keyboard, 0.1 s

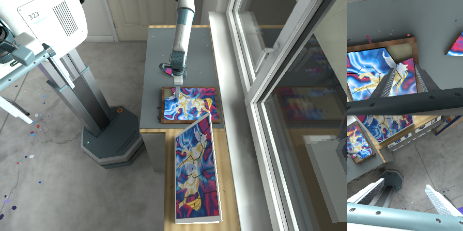R -335 443 301, 0 100 0, -58 0 -81, 128. L 22 963 720, 0 100 0, -1 0 100, 63. Base. Camera 1004, 0 87 50, 100 0 0

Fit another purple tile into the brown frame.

L> r4 w1 z6
